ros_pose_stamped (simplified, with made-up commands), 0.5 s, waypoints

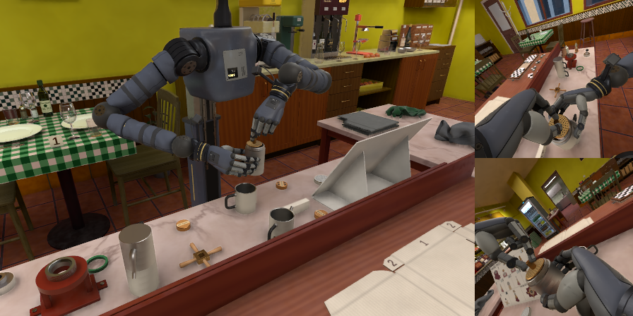R 411 -230 190, 38 90 -22, 92 -39 0, 57, tips 15 10 124, 20 83 125, 4 82 125, -13 80 121, -28 79 110. L 417 -221 258, -31 -13 -94, -39 92 0, 1, tips 15 -34 124, 16 -55 125, 7 -45 63, -10 -43 56, -22 -42 51. Base. Camera 1028 -914 611, -64 64 -42, 71 70 -1
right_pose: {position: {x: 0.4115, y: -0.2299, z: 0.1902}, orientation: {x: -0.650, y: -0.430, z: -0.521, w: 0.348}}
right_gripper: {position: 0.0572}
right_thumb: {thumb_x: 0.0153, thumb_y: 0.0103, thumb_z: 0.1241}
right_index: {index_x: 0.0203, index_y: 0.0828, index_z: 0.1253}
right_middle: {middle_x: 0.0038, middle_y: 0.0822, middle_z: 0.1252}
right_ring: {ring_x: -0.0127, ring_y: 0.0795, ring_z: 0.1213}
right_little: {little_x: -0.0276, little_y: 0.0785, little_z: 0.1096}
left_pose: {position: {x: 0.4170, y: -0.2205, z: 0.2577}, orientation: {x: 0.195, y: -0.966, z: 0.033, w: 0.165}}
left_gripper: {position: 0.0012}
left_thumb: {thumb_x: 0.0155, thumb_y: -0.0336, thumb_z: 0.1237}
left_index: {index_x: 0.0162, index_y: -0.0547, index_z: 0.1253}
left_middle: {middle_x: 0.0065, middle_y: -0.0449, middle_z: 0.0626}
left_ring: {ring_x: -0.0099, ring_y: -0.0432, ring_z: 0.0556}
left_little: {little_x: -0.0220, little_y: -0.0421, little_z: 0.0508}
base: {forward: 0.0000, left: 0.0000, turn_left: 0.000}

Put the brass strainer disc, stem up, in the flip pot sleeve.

right_pose: {position: {x: 0.4114, y: -0.2299, z: 0.1904}, orientation: {x: -0.650, y: -0.430, z: -0.521, w: 0.348}}
right_gripper: {position: 0.0422}
right_thumb: {thumb_x: 0.0161, thumb_y: 0.0259, thumb_z: 0.1225}
right_index: {index_x: 0.0202, index_y: 0.0734, index_z: 0.1244}
right_middle: {middle_x: 0.0040, middle_y: 0.0771, middle_z: 0.1247}
right_ring: {ring_x: -0.0126, ring_y: 0.0784, ring_z: 0.1212}
right_little: {little_x: -0.0275, little_y: 0.0784, little_z: 0.1096}
left_pose: {position: {x: 0.4176, y: -0.2209, z: 0.2345}, orientation: {x: 0.196, y: -0.966, z: 0.033, w: 0.165}}
left_gripper: {position: 0.0040}
left_thumb: {thumb_x: 0.0157, thumb_y: -0.0313, thumb_z: 0.1237}
left_index: {index_x: 0.0165, index_y: -0.0573, index_z: 0.1254}
left_middle: {middle_x: 0.0065, middle_y: -0.0449, middle_z: 0.0624}
left_ring: {ring_x: -0.0100, ring_y: -0.0426, ring_z: 0.0558}
left_little: {little_x: -0.0213, little_y: -0.0413, little_z: 0.0507}
